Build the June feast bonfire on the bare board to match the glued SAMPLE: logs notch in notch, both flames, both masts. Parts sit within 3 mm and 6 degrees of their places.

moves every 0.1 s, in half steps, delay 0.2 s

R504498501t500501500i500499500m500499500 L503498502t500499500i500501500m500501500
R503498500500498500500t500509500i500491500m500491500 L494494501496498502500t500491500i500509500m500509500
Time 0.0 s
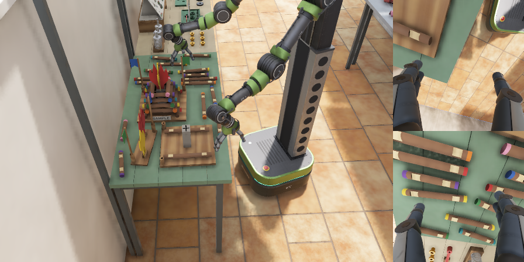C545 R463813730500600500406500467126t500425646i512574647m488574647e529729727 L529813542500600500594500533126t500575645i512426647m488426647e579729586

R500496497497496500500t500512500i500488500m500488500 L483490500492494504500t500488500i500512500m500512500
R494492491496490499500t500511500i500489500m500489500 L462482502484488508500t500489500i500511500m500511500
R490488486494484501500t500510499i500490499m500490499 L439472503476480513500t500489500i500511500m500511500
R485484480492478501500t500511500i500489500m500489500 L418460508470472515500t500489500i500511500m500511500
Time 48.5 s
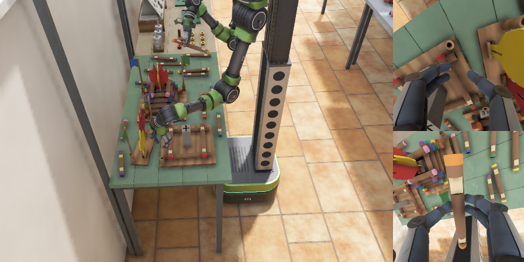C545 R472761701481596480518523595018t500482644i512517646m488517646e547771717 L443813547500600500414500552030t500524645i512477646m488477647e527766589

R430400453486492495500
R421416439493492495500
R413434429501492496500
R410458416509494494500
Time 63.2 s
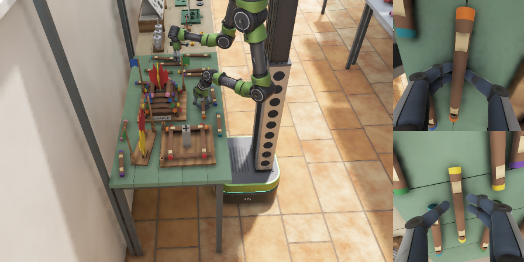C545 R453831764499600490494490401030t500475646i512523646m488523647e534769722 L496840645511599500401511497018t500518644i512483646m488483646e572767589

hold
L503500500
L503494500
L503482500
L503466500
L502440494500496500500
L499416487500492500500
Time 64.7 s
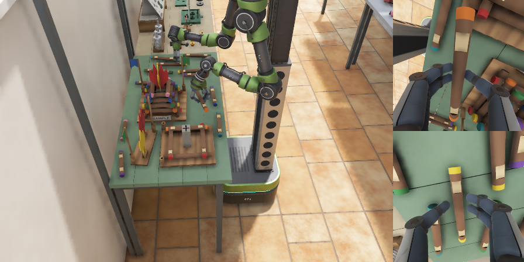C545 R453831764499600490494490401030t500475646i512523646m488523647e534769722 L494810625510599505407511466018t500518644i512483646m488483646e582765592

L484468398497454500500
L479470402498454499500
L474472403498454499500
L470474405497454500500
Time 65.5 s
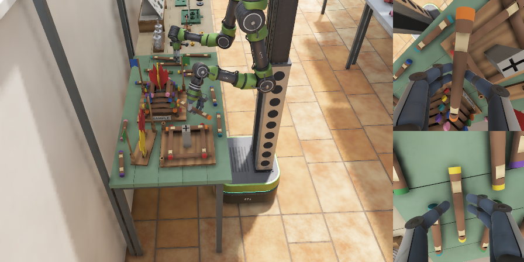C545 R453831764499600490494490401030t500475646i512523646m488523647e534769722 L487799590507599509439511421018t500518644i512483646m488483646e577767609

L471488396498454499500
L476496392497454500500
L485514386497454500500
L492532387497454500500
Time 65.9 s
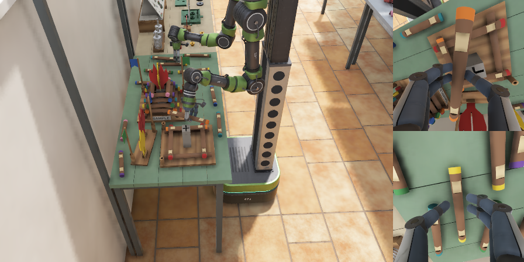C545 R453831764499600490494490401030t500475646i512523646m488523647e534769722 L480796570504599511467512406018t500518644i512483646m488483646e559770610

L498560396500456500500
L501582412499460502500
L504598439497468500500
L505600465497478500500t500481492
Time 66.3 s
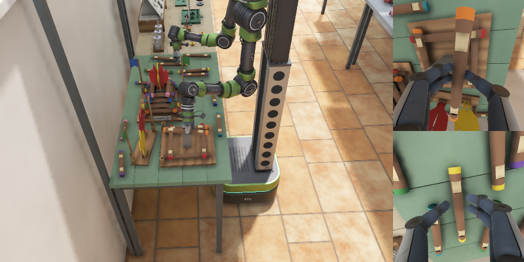C545 R453831764499600490494490401030t500475646i512523646m488523647e534769722 L479803553501599512491512401018t500518644i512483646m488483646e552771607

L503582485
L503560495
L503532500
hold
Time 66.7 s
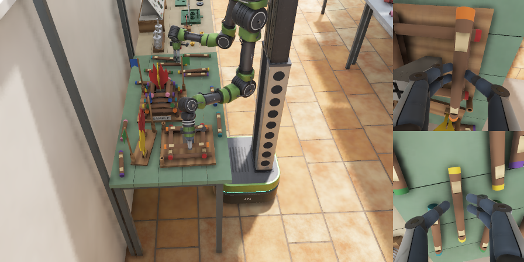C545 R453831763499600491494490401030t500475646i512523646m488523647e534770722 L479819547500599511503511401018t500518644i512483646m488483646e550771606

hold
hold
hold
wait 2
R502510501 L502508504500498500500
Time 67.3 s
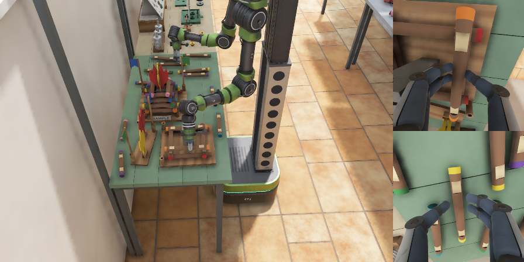C545 R453831764499600490494490401030t500475646i512523646m488523647e534769722 L480822547500599511503511401018t500518644i512483646m488483646e551771606

R500520500498500499500 L503516507500496503500
R500534500 L503522507
R500540500 L502520504t500485495i500513495m500514495
R502538501 L500518503t500495499i500505499m500505499
R500528500 L502516501t500501500i500499500m500499500
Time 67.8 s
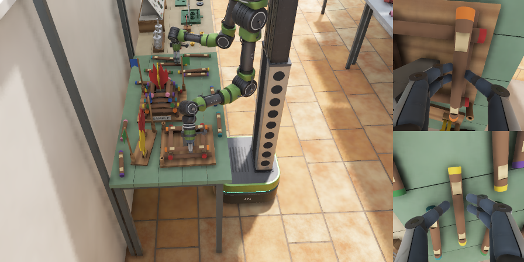C545 R453834764499599490494490401030t500475646i512523646m488523647e533769723 L480825547499599511504511401018t500518644i512483646m488483646e552771607

R500516500 Lt500502500i500498500m500498500
Lt500502500i500497500m500497500
R503504500 Lt500502500
Rt500504500i500497500m500496500
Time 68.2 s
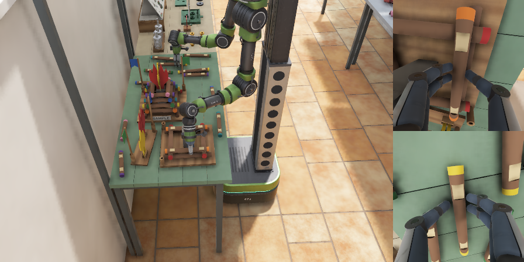C545 R453839764499599490494490401030t500476646i512523646m488523647e532769723 L480828548499599511505511401022t500520645i512481646m488481647e552771607

Rt500505500i500496500m500495500 Li500498500m500498500
Ri500496500m500495500 Lt500501500i500498500m500498500
Rt500505500i500496500m500495500 Lt500502500i500498500m500498500
Rt500499500i500496500m500499500 Lt500502501
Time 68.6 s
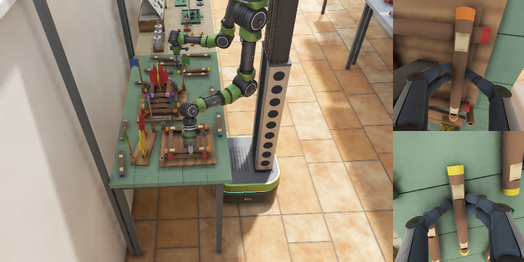C545 R452839764499600490494490401024t500479645i512520646m488520647e532769723 L480828548498599511505511401026t500522645i512479646m488479647e552771607

Ri500496500 Li500499500m500499500
Rt500509497i500495498m500493497
Rt500518493i500489496m500486495
Rt500525489i500484493m500482493 L502496501
Rt500522490m500482493 L503484500
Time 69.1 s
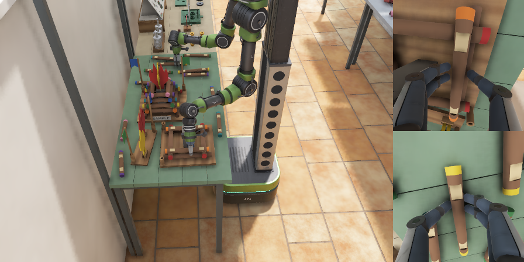C545 R452840764499600490494490401020t500480645i512517646m488517646e532769723 L480828548498599511505511401030t500524646i512477646m488477647e552771607

L504470498
L519458491
L537456482500496500500
R503498500 L568462470498486499500
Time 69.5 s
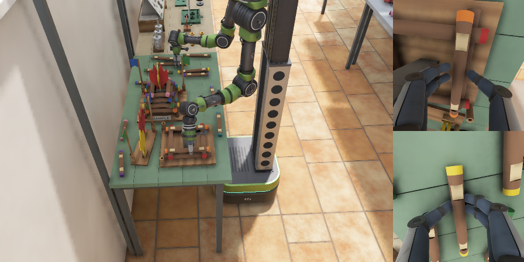C545 R452840764499599490494490401018t500482644i512517646m488517646e532769723 L480825547498599511504511401030t500524646i512477646m488477647e552771607

R503492500 L592470457498476499500
R501480498 L611478451497466498500
R500464500501498498500 L616482447496458499500
R501438498501496498500 L616488447496454499500
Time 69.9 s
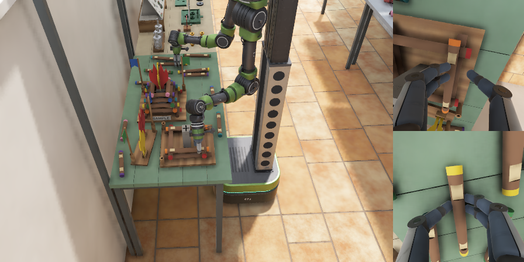C545 R453839764499599490494490401018t500482644i512517646m488517646e532769723 L492818542498599510514511402030t500524646i512477646m488477647e555771609

R502412497500492500500 L610490448495454497500
R504390491500484500500 L605492452495454497500
R504376483500476500500 L601492454496452495500
R507372473500470500500 L598492455495452497500
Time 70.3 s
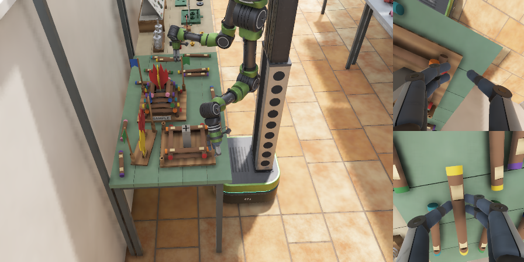C545 R453828763500600490497490401018t500482644i512517646m488517646e533769722 L512816533496600507540508409030t500524646i512477646m488477647e557770614

R510372465500466500500 L597494454496452495500
R511376454498462499500 L598494455496454495500
R513380443498458499500 L600496453498454496500
R514388432498456499500 L602496453498454496500
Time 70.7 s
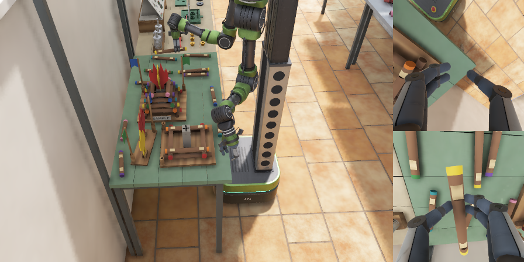C545 R454805759502600491516491402018t500482644i512517646m488517646e535770721 L529815525496600504565505424030t500524646i512477646m488477647e555770614

R518396422500454500500 L606494450498452496500
R520410413498454499500 L613494448496454495500
R523420406497454500500 L617494446497456493500
R523432401497454500500 L613496448499462494500
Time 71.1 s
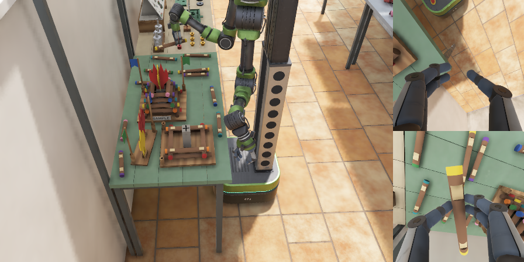C545 R457784744505600492545491411018t500482644i512517646m488517646e535770719 L549814515497600501586503449030t500524646i512477646m488477647e552771607

R524442397498454499500 L605496452498468496500
R525452395498454499500t500520492i500483493 L583496463
R525460393498454499500 L560496474
R525468393499454502500 L534496487501498498500
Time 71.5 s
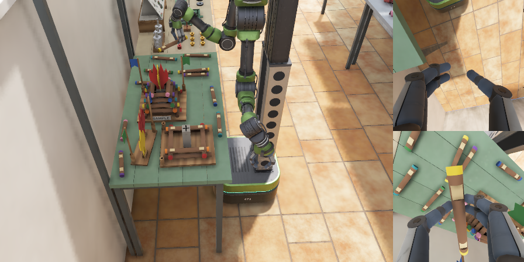C545 R460774728507600493565490425018t500482644i512517646m488517646e536770718 L566814507499600500594501466030t500524646i512477646m488477647e552770599

R526474391499454502500
R526480388498454503500
R528484385498454503500
R530490379498454503500
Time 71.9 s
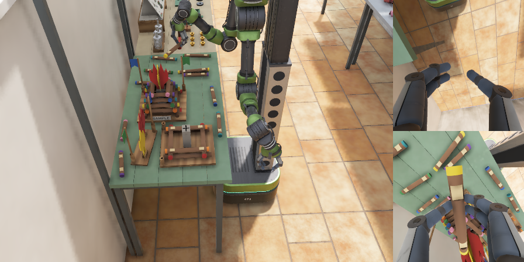C545 R464768709508600496584491446018t500482644i512517646m488517646e537770715 L572813504500600501595500468030t500524646i512477646m488477647e552770595

R530494374497456500500
R530498372498456499500
R528502370498458496500
R528506370498462496500
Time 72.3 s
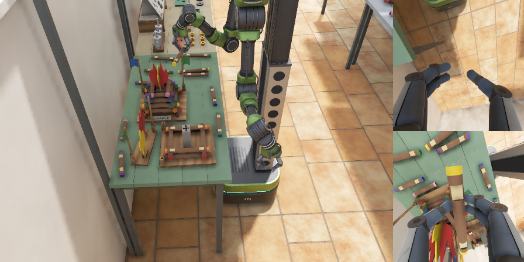C545 R469767687507600498596492471018t500482644i512517646m488517646e537770712 L572813504500600501595500468030t500524646i512477646m488477647e552770595

R527510369498466496500
R528512370500470497500
R529514369500474497500
R530516372498484499500
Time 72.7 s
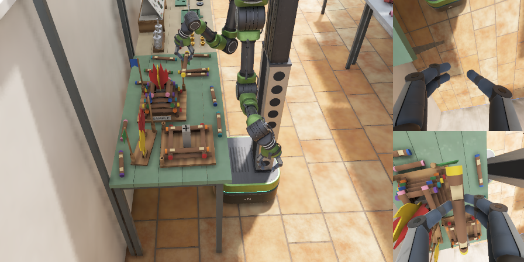C545 R474768664510600500599490494018t500482644i512517646m488517646e535769706 L572813504500600501595500468030t500524646i512477646m488477647e552770595

R530520372
R527522372497498500500
R527526372
R529528373
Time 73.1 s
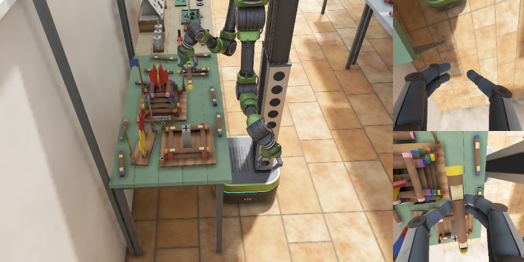C545 R479771641511599502599489504018t500482644i512517646m488517646e532767697 L572813504500600501595500468030t500524646i512477646m488477647e552770595

R530534374
R528538378
R529544380
R527552382
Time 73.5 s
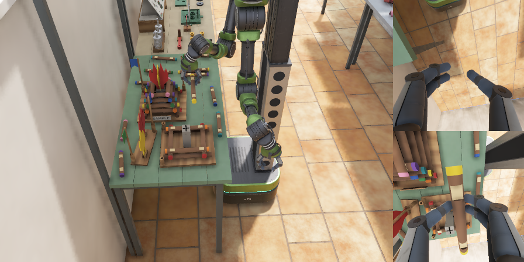C545 R484776619511599502599489504018t500482644i512517646m488517646e531764686 L572813504500600501595500468030t500524646i512477646m488477647e552770595

R527560386
R524572394
R521582402
R519596415
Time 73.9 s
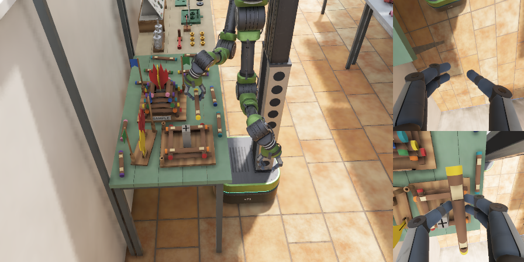C545 R489786598511599502599489504018t500482644i512517646m488517646e531759674 L572813504500600501595500468030t500524646i512477646m488477647e552770595

R517604428
R513608450
R508602469
R505584486
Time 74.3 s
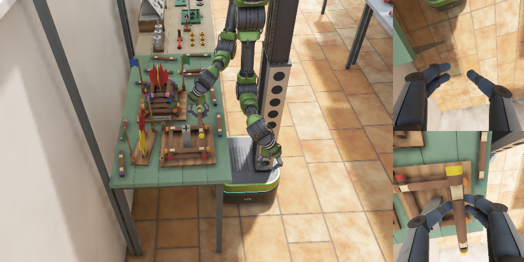C545 R492803583511599502599489504018t500482644i512517646m488517646e531753665 L572813504500600501595500468030t500524646i512477646m488477647e552770595

R501560496
R502532501
R500514503
hold
